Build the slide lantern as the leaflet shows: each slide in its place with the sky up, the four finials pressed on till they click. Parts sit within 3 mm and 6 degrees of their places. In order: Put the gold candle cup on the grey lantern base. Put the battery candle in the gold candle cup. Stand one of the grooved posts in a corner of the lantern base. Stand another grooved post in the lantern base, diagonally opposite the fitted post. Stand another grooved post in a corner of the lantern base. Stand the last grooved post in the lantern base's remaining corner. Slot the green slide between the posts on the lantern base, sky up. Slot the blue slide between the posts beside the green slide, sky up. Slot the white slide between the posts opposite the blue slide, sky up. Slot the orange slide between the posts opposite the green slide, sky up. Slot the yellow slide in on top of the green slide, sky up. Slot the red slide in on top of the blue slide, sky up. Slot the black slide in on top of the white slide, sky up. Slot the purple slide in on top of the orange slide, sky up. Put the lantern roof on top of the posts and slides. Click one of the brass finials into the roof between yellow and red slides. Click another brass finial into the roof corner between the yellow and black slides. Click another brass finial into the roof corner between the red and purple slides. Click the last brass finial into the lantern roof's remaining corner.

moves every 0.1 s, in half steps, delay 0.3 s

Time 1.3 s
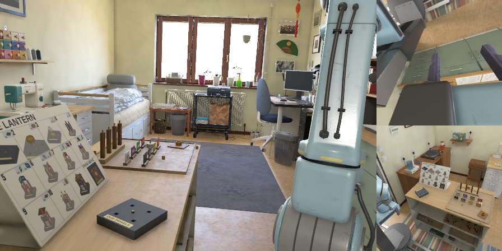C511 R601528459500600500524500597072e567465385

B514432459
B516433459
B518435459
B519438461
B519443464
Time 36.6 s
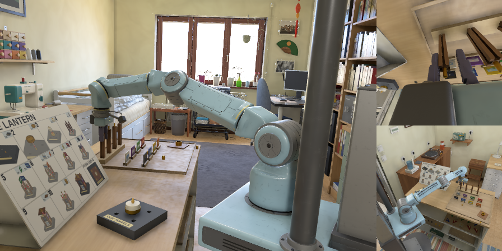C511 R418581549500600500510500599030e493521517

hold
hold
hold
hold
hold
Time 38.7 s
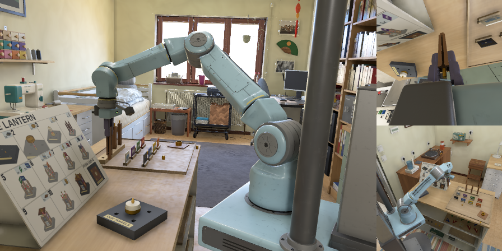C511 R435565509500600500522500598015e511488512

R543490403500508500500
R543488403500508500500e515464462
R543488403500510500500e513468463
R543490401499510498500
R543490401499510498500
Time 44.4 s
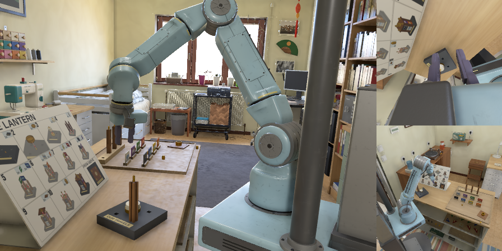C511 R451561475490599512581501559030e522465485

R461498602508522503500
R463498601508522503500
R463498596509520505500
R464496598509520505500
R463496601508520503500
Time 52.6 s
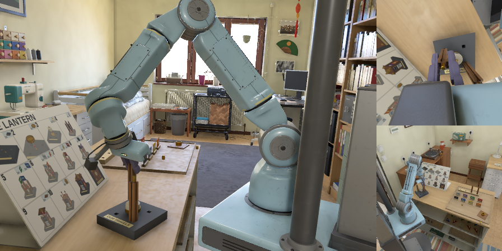C511 R466574450525589538584500446015e503471460

R500514500
hold
hold
R500502500500500500510
hold
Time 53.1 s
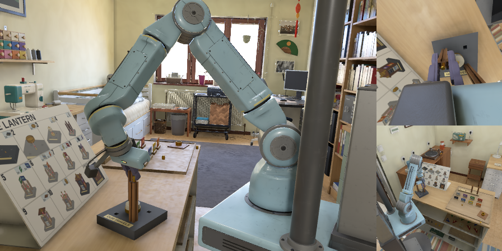C511 R466578449525589539584500446015e501473460

hold
hold
R501496502
R500482500
R498466501
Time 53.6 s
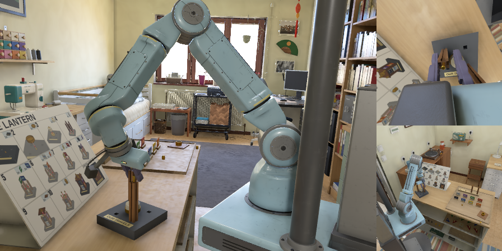C511 R466579449525589539584500446025e500473460

R498448501
R498438505500498500512
R493446524500494500500
R482460552500488500500
R471474578500482500500e515492533
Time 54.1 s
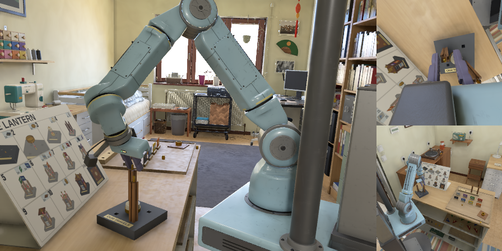C511 R466570450525589539584500446025e505469459

R468486592500478500500e509498539
R465492600500476500500e507502538
R465496600502474499500e504504537
R465498600502474499500
R464498598500476500500
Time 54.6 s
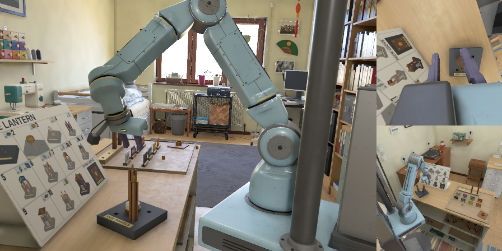C511 R459561468519589541591500460037e511465466

R464498598500476500500
R463498601501476502500
R463498601501474502500
R465498600500474500500
R464498598500476500500
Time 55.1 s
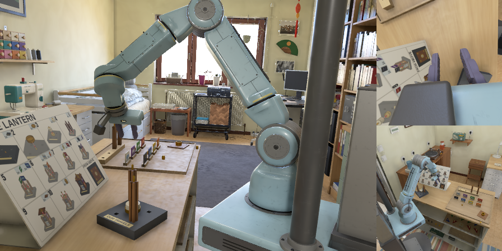C511 R450561496509589545598499482037e512467476

R463498596501476502500e498524555
R464498598501474502500
R465498600500474500500
R462498599500474500500
R462498599501474502500
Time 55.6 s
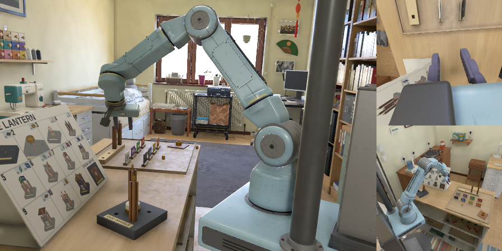C511 R440560523498589546600500506037e511472489

R463498596501476502500
R462498599500476500500
R461500597500474500500
R464500598499474503500
R464502594499476503500
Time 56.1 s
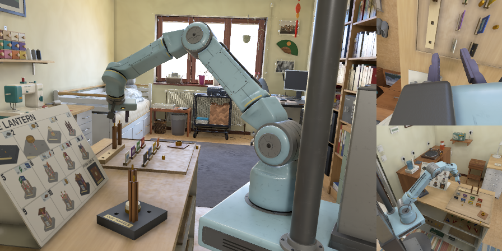C511 R431560551487589544596499529037e510482503

R463504592500476500500
R465510581500474500500
R472516565501474502500
R481518544501480502500
R489518522501486502500
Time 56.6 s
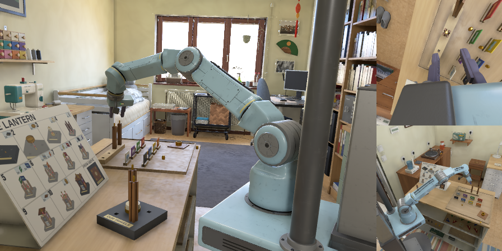C511 R421560577478589539586499551037e505501518

R494512507
R499504503500498500500
hold
hold
R499516498
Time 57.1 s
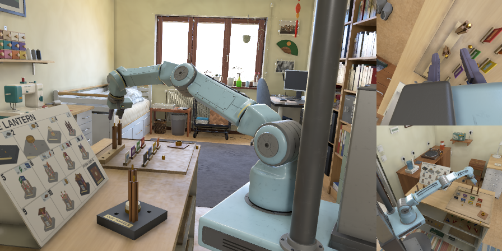C511 R418564585472589536578500563037e501514523

R497534497499500503500
R497548499
R500550500e507520517
R500544500e503518512
R500532500e500512506
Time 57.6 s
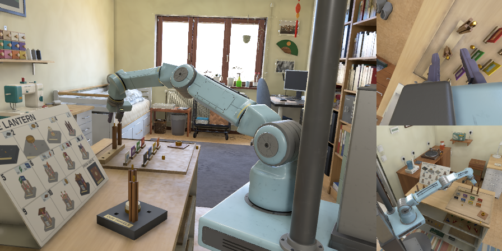C511 R418569585471589535578501563037e501515523

R503518501
R506512504
R503506503
hold
hold
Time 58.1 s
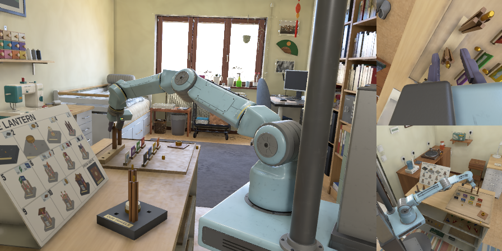C511 R418578585471589535578501563037e502519526

R500498500500500500463
hold
hold
hold
hold
hold
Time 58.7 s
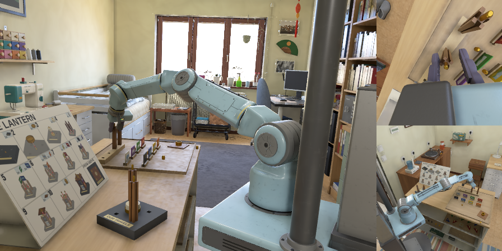C511 R418578585471589535578501563031e503519526

hold
hold
R500484500
R501464497
R505446485
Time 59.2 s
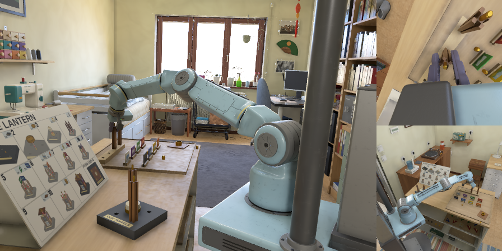C511 R418578585471589535578501563021e503519526

R513442467
R522452446
R531470427499502498500
R538484416499506498500
R540490406499508498500e536418462
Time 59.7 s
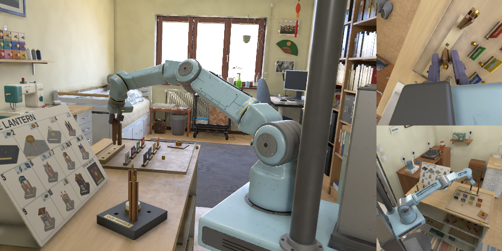C511 R420567580470589535578501563021e505511524

R542494399500510500500e530424456
R541498398500510500500e525430449
R541500398499508498500
R542502399499508498500
R541500398500510500500
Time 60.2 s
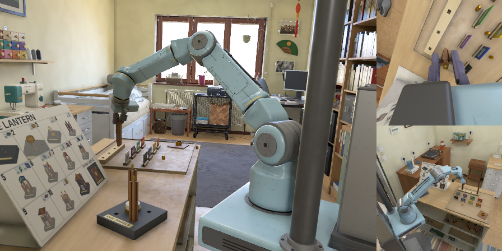C511 R430563555473589537582501557021e515487514

R542500399500510500500
R541500398499510498500
R541498398499510498500e515464445
R541500398499508498500
R540500400500508500500
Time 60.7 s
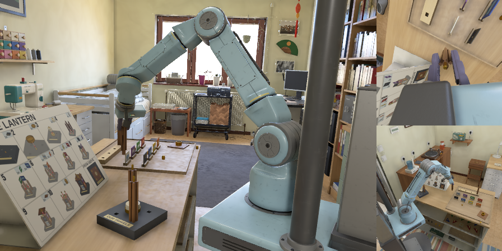C511 R441563527476589539587501550021e519471498

R539500398500510500500
R541500398499510498500
R541500398499508498500
R540500400500508500500
R539500398500510500500
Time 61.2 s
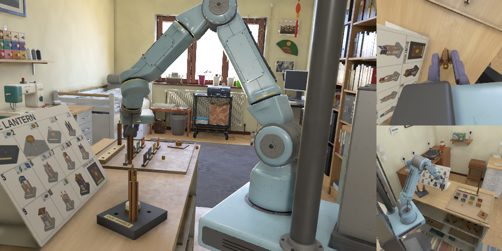C511 R453563499480589541591501542021e523463481

R541500398499510498500e507490463
R541500398499508498500e503492464
R542500399500508500500e500494461
R539504398500510500500
R539512398497510499500
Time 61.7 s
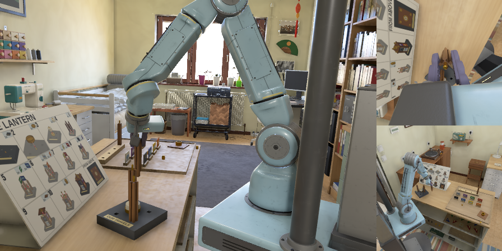C511 R464563471484589543594500534021e526458468

R535520409497510499500
R529528426500508500500
R519532451500508500500
R511530474500506500500
R503520492
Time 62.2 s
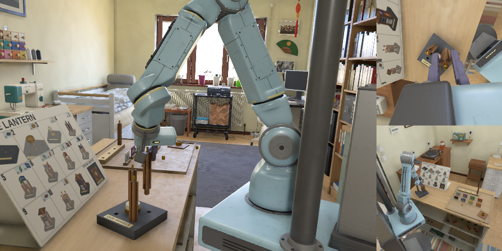C511 R475566444488589544597500525021e521459456

R501510497
hold
hold
R500500500500502500500
hold
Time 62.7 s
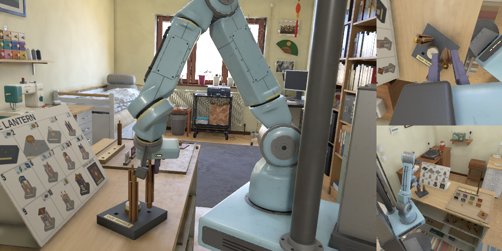C511 R476571440490589544598500522021e516461454

R499502498
R497508499
R497514499
R500516500497500499500
R500516500
R500518500500500500500
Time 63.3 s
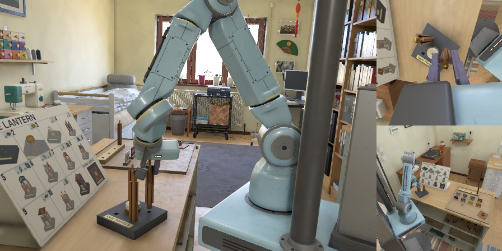C511 R476572440490589545598500521021e515462454

R499518498
R500516500
R500512500
hold
hold
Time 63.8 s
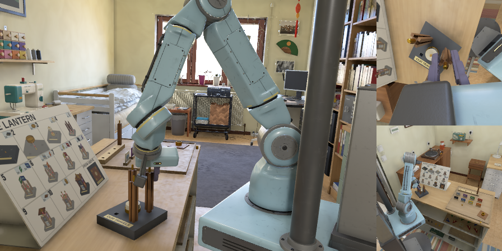C511 R476577440490589544598500521021e511464454

R500500500500500500511
hold
hold
hold
hold
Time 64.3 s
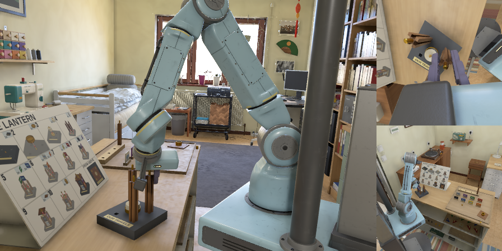C511 R476578440490589544598500521021e510465454

R500490500
R498474501
R498454501
R500438500500500500505
R494440517500498500500
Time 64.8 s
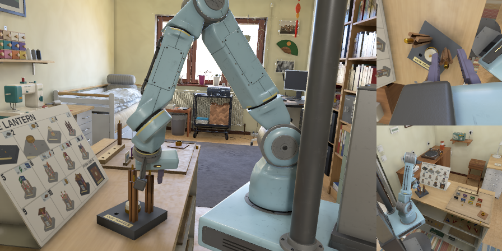C511 R476577440490589544598500521032e511465454

R484454545e542480524
R473472573503496501500e528488532
R467484591503492501500
R465490600504492500500
R463494603504492500500
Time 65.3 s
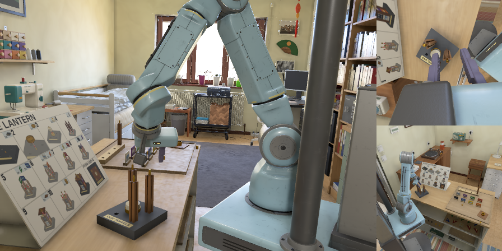C511 R474563444490589544598500522037e523458457

R463498603505492502500
R463498603503492503500
R463498603503492501500
R463498603504492500500
R463498603505492502500
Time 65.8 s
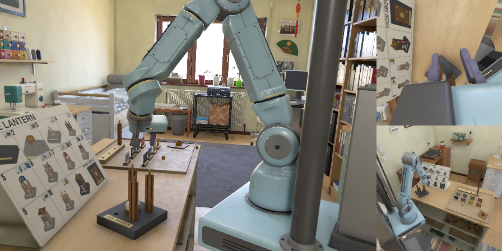C511 R465561471486588546596500529037e526457466

R463498603503492503500
R463498601503492503500e489518549
R463498601505492502500e488522552
R463500601505492502500
R463498601503492503500
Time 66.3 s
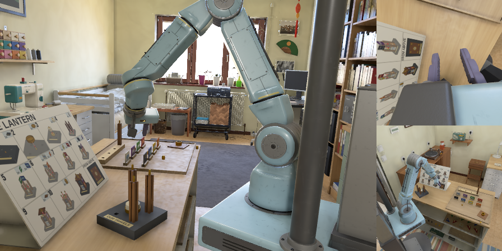C511 R455560500481586547593500536037e525460476

R462498604503492501500
R463498601503492501500
R463498601503492503500
R463498601503492503500
R463498601503492503500
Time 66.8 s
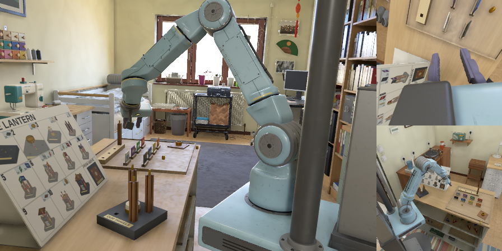C511 R446560528477584549590500543037e521467490

R461500602503492503500e488548563
R462498599503492503500e488554563
R463498601503492503500e487560559
R460498600503492503500e484566558
R460500600503492503500
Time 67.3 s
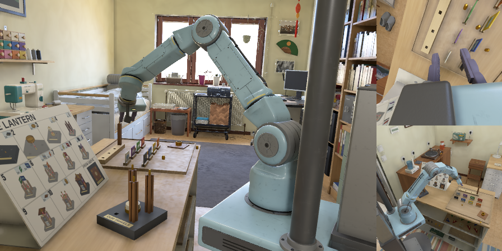C511 R436559556471582549586500550037e518478506

R461500597503492503500
R463504590503492503500
R466506582503492503500
R470510570503492503500
R474514558503492503500
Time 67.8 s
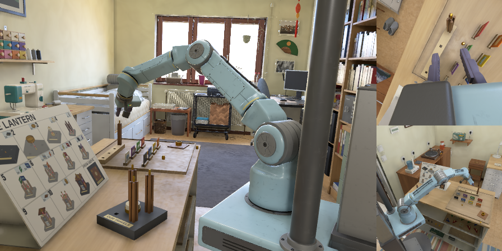C511 R425559587466580549582500557037e512501524

R481520538501494504500
R489520522501496504500
hold
R498502501
hold
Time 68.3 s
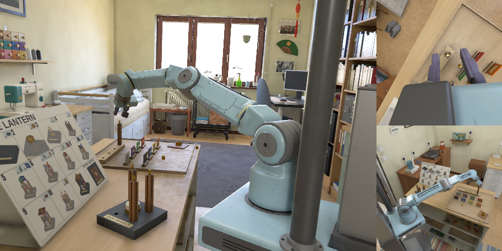C511 R420562602461578549578500562037e505518528

hold
R498516501
R499532498
R499548498
R500550500
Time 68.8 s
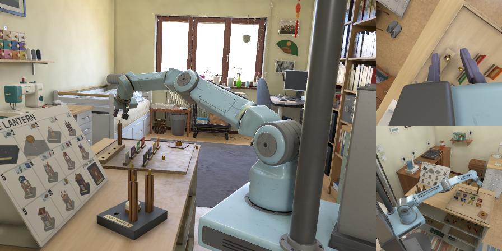C511 R419564603460578549578500563037e505520528

R501546502
R501532502
R503520501502500499500
R503512503
hold
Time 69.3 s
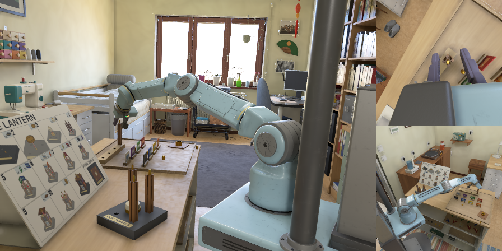C511 R419575603460578549578500563037e505524530

hold
R500500500500500500463
hold
hold
hold
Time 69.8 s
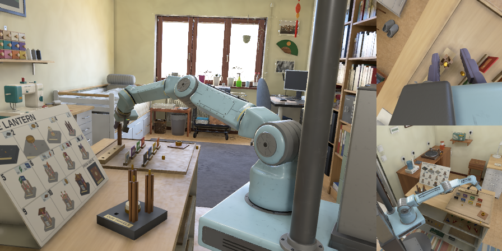C511 R420578603460577549578500563037e505525530

hold
hold
hold
hold
R500484500
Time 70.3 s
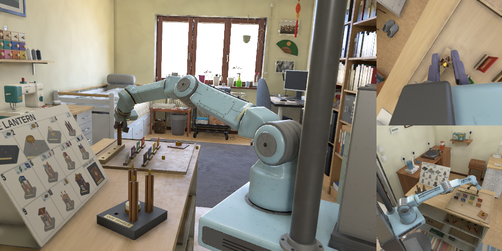C511 R420578603460577549578500563021e505525530

R501466497
R505454481
R509456462e524436495
R514466443499502498500e530424488
R516482427499504498500e526416474
R518490411500504500500e519412460
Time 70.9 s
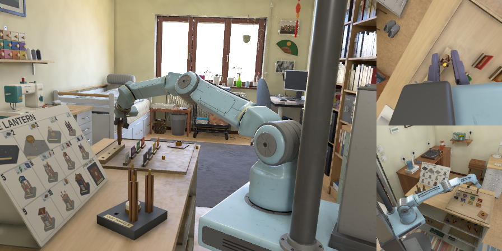C511 R420572602460577549578500563021e506520529

R521496401500506500500
R526498397498508501500
R526498393497510499500
R526500393499510498500
R522500392500510500500
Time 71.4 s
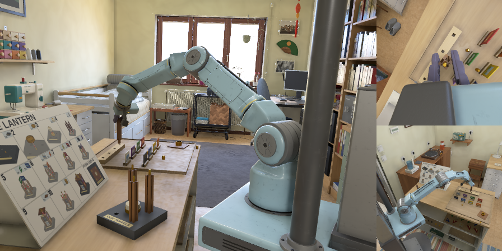C511 R424567581462577551580500560021e512497521

R522500392500508500500e497450432
R524500392499508498500e499456438
R523500394499510498500e499464438
R522500392500510500500e499468438
R524500392500508500500
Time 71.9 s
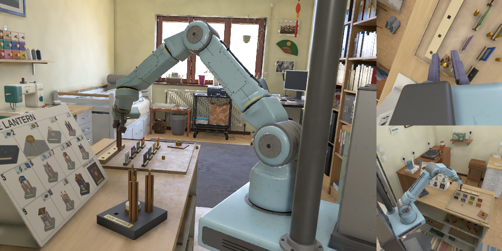C511 R432566548466577554585500553021e511477498

R523500394500508500500
R522500392499510498500
R521500390499510498500
R522500392500508500500
R523502394500508500500
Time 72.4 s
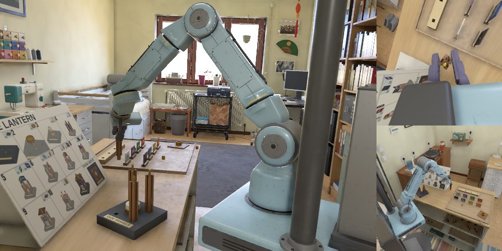C511 R437566522470578556589500546021e511470484

R524500392500508500500
R523500390500508500500
R522500392499508498500
R522500392499510498500
R524500392500510500500
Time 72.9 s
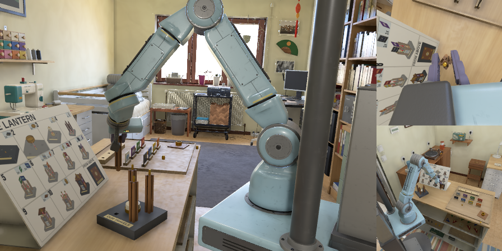C511 R443566492475578558592500539021e511466470

R523500394500508500500
R523502394500508500500e488508459
R523504394500508500500
R521510401499508498500
R518514415499508498500
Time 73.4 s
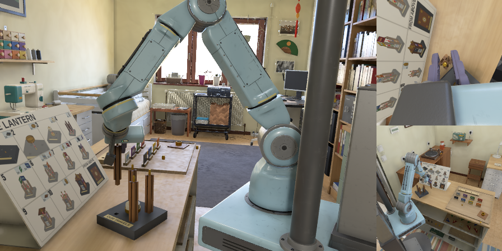C511 R450566463480578560595500531021e510465456

R512516439500508500500
R509518464500506500500
R504516483500504500500
R500510494
hold
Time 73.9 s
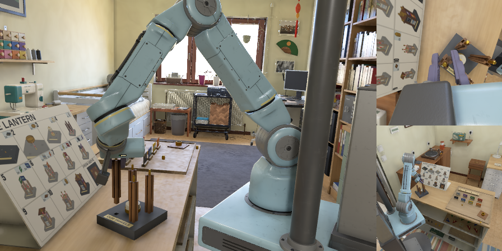C511 R455568439485577562597500523021e505470445

hold
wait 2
R502500499
R503500501
hold
hold
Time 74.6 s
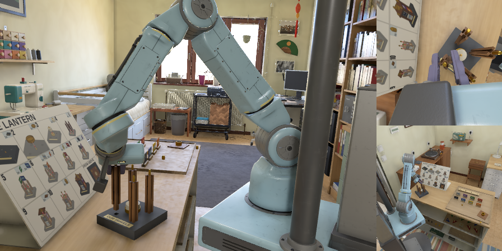C511 R455571436487577562598500522021e503471443

hold
R498506501498500501500
R498514501
R498518501
R500516500
R500518500
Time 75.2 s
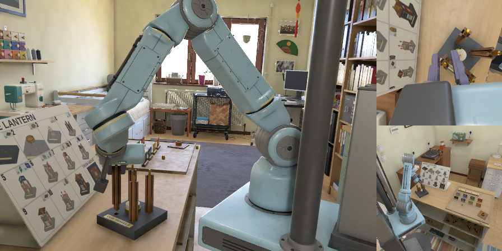C511 R455571436486578561598500522021e503471444

R500520500
R500518500
R500512500
R500508500
hold
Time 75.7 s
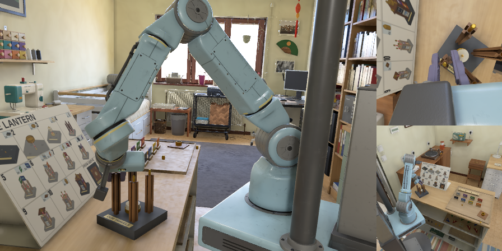C511 R455577436486578561598500522021e499474443

hold
R500502500500498500511
hold
R500500500500500500500
hold
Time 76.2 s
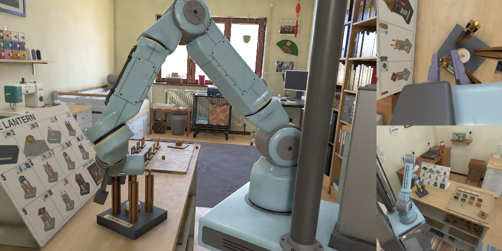C511 R455578436486578561598500522021e499475443

R499490498
R499474498
R500456500
R501438502
R498440518498502501484
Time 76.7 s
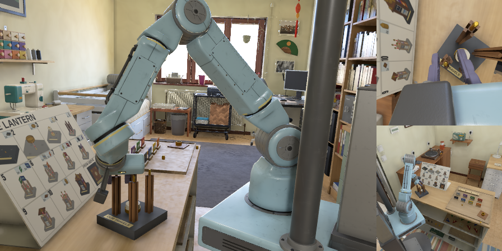C511 R455576436486578561598500522032e499474443

R497460546497502499500
R494482578495504498500
R495496595491506499500e517486558
R493504606491506499500
R493510606490506497500
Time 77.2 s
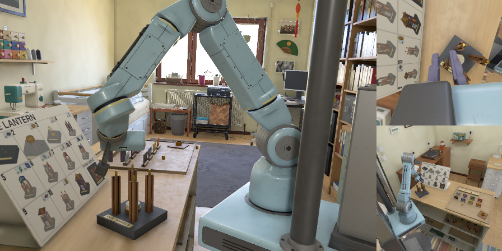C511 R455564443487579560598500521016e508467447

R493512606490506497500
R493512608490506497500
R495512605491506499500
R493514608489506500500
R493512606488506498500
